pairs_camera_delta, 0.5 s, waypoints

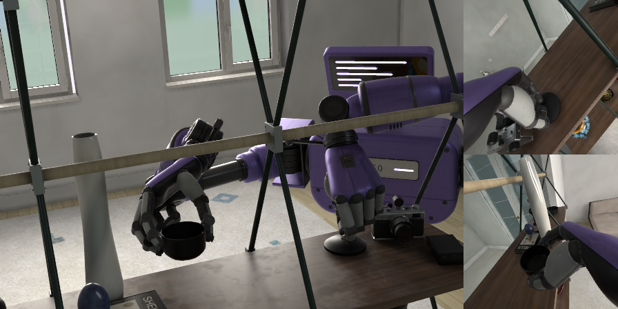R -122 204 1510, 31 81 -50, -93 16 -32, 97, tips 27 18 218, 41 141 220, 11 140 219, -18 76 98, -39 74 89. L 303 220 1618, 14 94 30, -6 -29 95, 3, tips 29 -60 195, 31 -100 197, 11 -78 110, -18 -74 98, -39 -74 89. Camera 742, -6 -95 -30

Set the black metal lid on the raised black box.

R: position x=+0 y=-1 z=+0 rotation rx=+0.1 ry=+0.1 rz=-0.1 grip=-15 thumb thumb_x=+2 thumb_y=+20 thumb_z=-1 index index_x=-1 index_y=-10 index_z=+0 middle middle_x=+0 middle_y=-9 middle_z=-1 ring ring_x=+0 ring_y=+0 ring_z=+0 little little_x=+1 little_y=-1 little_z=+0 | L: position x=-2 y=-11 z=-4 rotation rx=+0.2 ry=+0.0 rz=-0.2 grip=-3 thumb thumb_x=+2 thumb_y=-12 thumb_z=-4 index index_x=+2 index_y=+11 index_z=-4 middle middle_x=+0 middle_y=-1 middle_z=-1 ring ring_x=+0 ring_y=-2 ring_z=+0 little little_x=+1 little_y=+1 little_z=+0
